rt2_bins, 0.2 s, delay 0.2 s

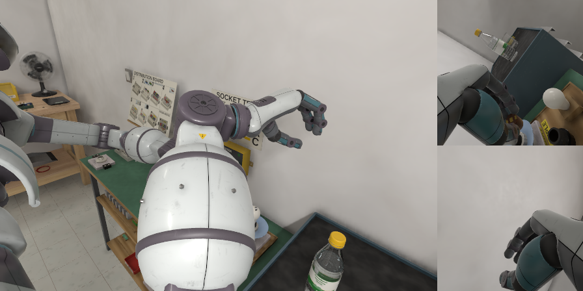R 650 -429 563, 72 -25 -65, 61 -23 76, 25, tips 22 35 153, 30 80 155, 6 81 155. L 630 -179 194, 41 -24 -88, -5 96 -29, 17, tips 21 -38 153, 34 -75 155, 9 -76 154. Base. Camera 190 -689 772, 57 69 -45, 78 -62 4

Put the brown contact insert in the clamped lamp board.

0 128 128 128 128 128 128 201 128 128 128 128 128 128 128 128 128 125 165 138 124 123 143 251 128 128 128 128 128 128 128 128 128 128 128 128
